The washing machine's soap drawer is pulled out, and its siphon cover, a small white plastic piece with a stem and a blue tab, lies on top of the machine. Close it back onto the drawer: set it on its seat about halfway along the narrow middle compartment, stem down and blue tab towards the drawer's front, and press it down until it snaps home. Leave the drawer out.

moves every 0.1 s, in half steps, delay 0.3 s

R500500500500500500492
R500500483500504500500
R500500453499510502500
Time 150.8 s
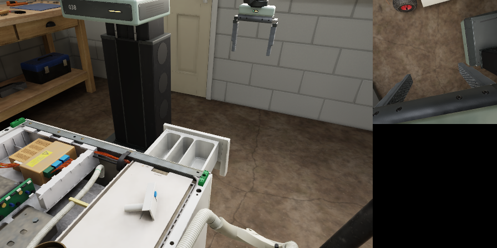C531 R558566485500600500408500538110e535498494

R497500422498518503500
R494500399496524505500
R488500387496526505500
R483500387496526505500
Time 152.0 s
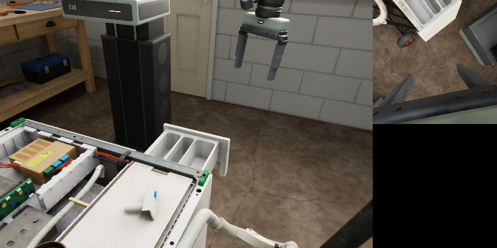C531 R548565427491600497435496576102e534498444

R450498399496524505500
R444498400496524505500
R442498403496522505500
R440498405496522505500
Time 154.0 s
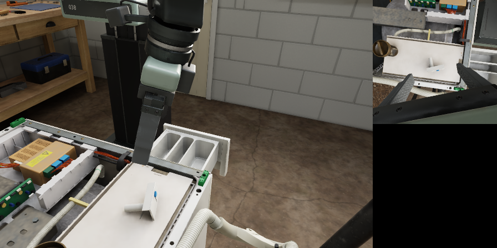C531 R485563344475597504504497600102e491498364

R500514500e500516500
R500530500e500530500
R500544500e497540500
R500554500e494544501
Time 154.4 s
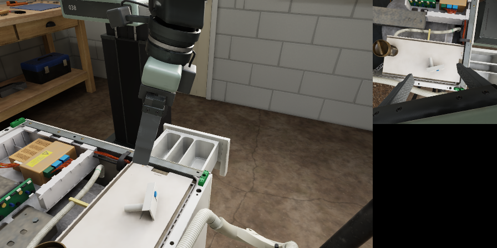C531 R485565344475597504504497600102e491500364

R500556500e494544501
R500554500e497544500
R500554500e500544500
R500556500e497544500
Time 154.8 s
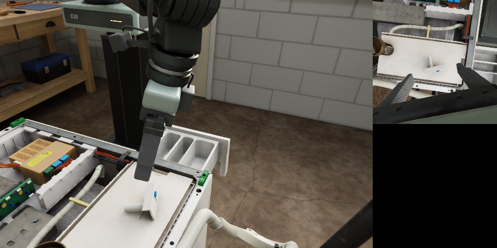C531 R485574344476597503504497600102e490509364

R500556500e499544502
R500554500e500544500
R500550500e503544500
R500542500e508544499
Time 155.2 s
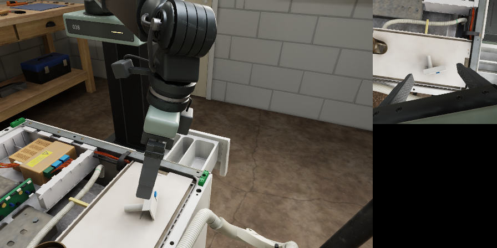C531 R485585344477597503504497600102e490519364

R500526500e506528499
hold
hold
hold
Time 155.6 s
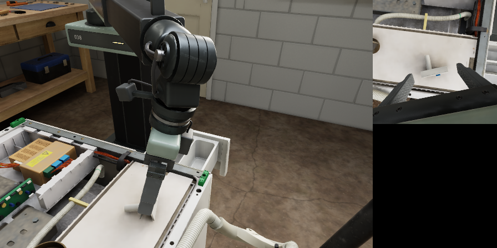C531 R485593344475597504504497600102e491528364

hold
R502500501
R503500500501498498500
hold
hold
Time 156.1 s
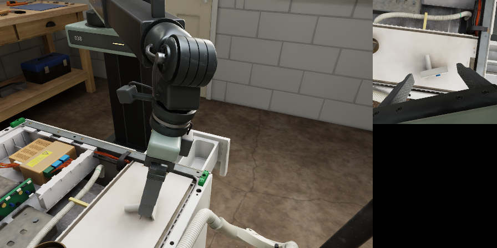C531 R485593344475597504504497600102e491528364

hold
R500504500
R500518500e502518501
R500534500e502534501
R500544500e502542501
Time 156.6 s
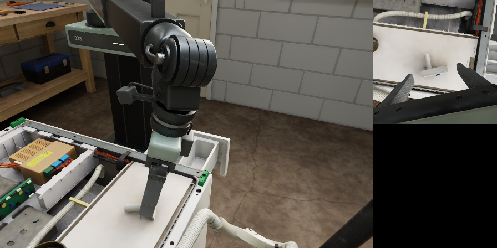C531 R485593344476597504503497600102e491528364

R500540500e502542501
R500528500e502530501
R500512500e502514501
hold
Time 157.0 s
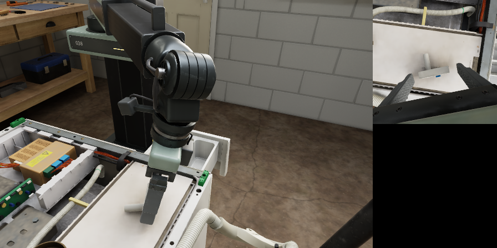C531 R485600344476597504503497600102e491536364

hold
R500500500500500500460
R500500500500500500460
R500500500500500500460
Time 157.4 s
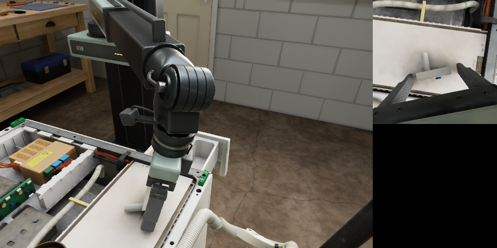C531 R485603344475597504503497600102e491538364

hold
R500498500500500500460
R500500500500500500490
R500500500500500500490
R500500500500500500490
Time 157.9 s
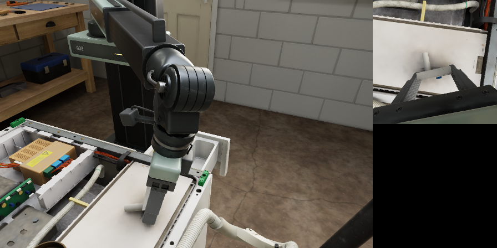C531 R485603344475597504503497600069e491538364

hold
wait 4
R496494502502498511500
R493486503502492521500
R490484503502478521500
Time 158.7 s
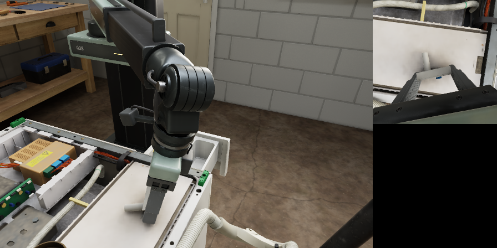C531 R485603344476597504503497600069e491538364

R489488505501466513500
R493492507500460507500
R494496505500456503500
R494498505502456501500
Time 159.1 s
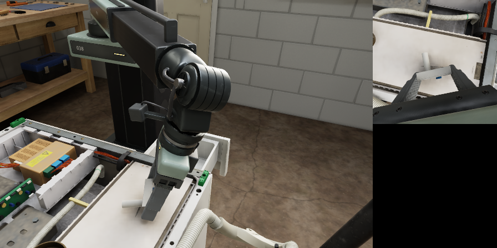C531 R483600345463593498484495599069e497538366

R493498507500456500500
R493498507500456500500
R495500506500456500500
R495502506500456500500
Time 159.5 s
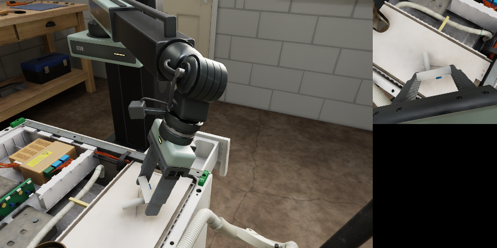C531 R482600346464592488457495590069e495538376

R495502506501458498500
R495504506505458496500
R497508508509462491500
R500512507512474487500
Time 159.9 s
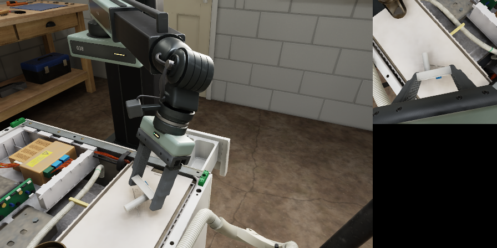C531 R481600347471593476427494568069e490538384

R503514507515488486500
R503510502511496491500
R502504501
hold
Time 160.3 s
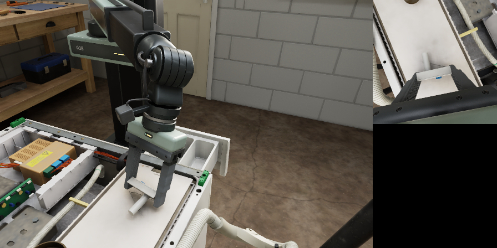C531 R481603349483597481416496554069e482538385

hold
R500500500500500500533
hold
hold
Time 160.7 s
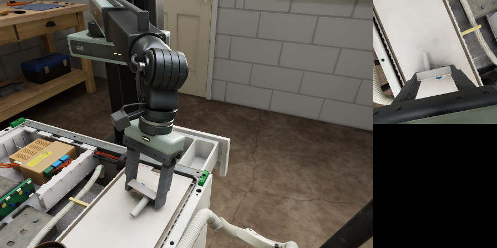C531 R481603349484597482416496554069e481538383

hold
hold
hold
hold
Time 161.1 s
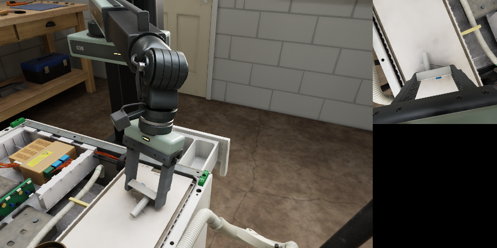C531 R481603349484597482416496554102e481538383

hold
R500496500495500504500
R500488500486500509500
R499476502474498516500
R499462502464498523500
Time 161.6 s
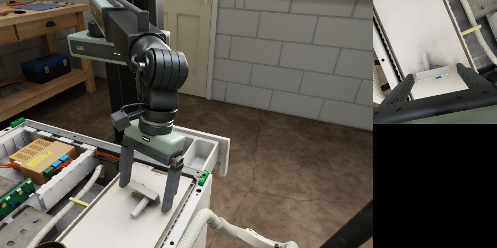C531 R481603349484597481416496554102e482538384

R502450504461498526500
R503440502460500528500
R502432501458500527500
R503424502458498527500
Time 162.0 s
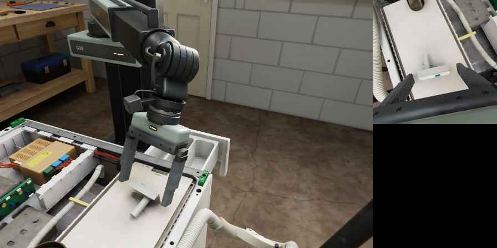C531 R481597349471588462416496554102e489538398

R504416505458498527500
R504408505458498527500
R504410505462498525500
R504424505468500521500
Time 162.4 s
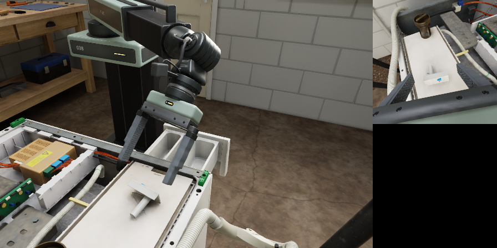C531 R482582350457566438416496554102e498538413

R500446503478500514500
R500474500
R498490499
hold
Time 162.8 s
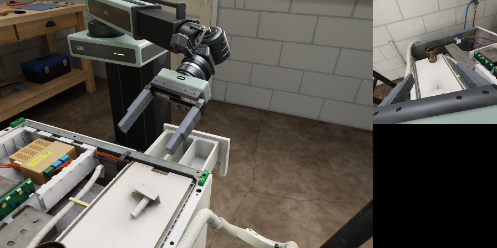C531 R483565351449540424416496554102e502538422

R500498500499500502500
hold
hold
R499504502
R499516502e500516500
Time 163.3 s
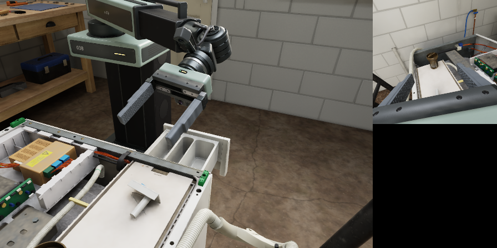C531 R483563351448538423416496554102e502538422

R500530500e501530498
R501544498e500540497
R500554500e501544496
R500558500e498544496
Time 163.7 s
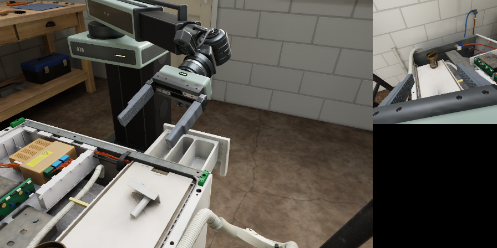C531 R483567351448537423416496554102e502541422

R500554500e500544497
R500550500e500544497
R500548500e500544500
R500548500e501544498
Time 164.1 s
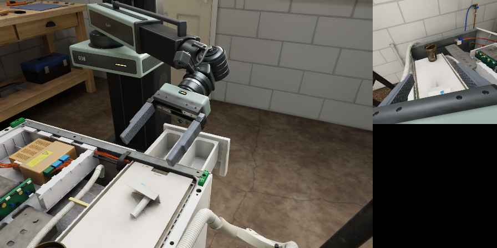C531 R483577351449539424416496554102e502551422

R500548500e501544498
R500542500e500544500
R500528500e502536501
R500512500
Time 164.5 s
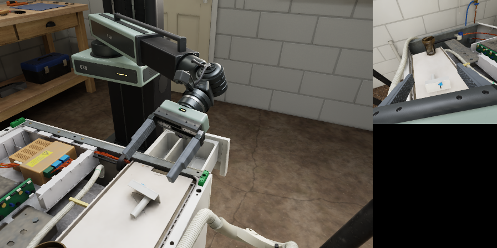C531 R483589351449539423416496554102e502561422

hold
hold
hold
hold
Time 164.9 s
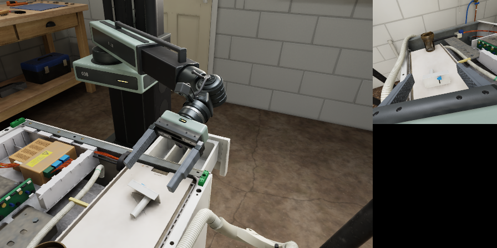C531 R483591351448537423416496554102e502566422

R498508499504500498500
R497516498505500496500
R496522495509502494500
R498526496510502493500
R498528496510500493500
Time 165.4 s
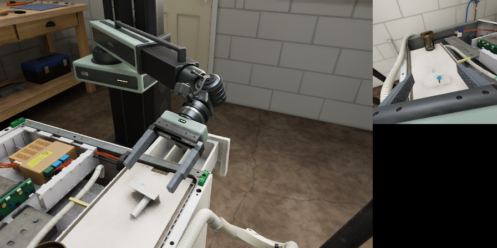C531 R482593351449541424416496554102e502566421

R498528496510500493500
R498524496510500493500
R497520498509500494500
R498510499
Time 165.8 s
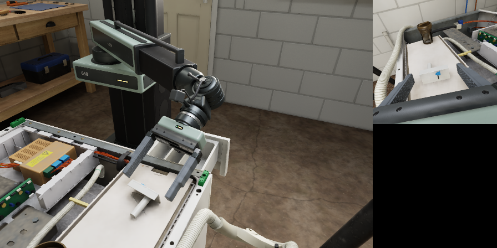C531 R482598350451548428416496555102e500566418

hold
hold
hold
R500500500500500500460
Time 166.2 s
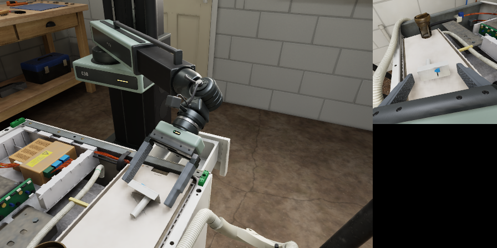C531 R482601349452552430416496555102e499566416

R500500500500500500460
R500500500500500500460
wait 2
R500500500500500500460
R500500500500500500490
R500500500500500500490
R500500500500500500490
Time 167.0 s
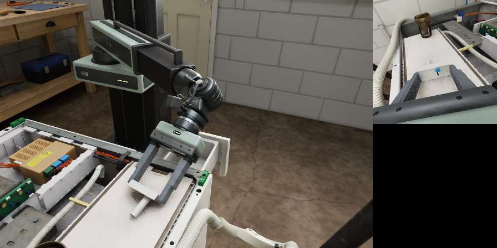C531 R482601349452552430416496554069e499566416

hold
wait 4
R500496500
R500488500e499490502
R500478500e499478502
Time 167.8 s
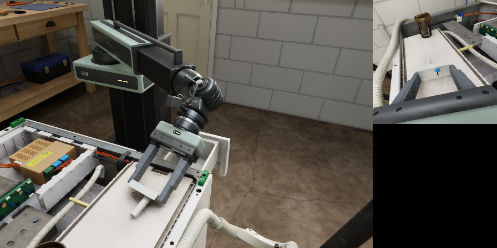C531 R482601349452552430416496554069e499566416

R500466500e499468502
R500456500e499460502
R499446502e499456504
R500442500e501456506
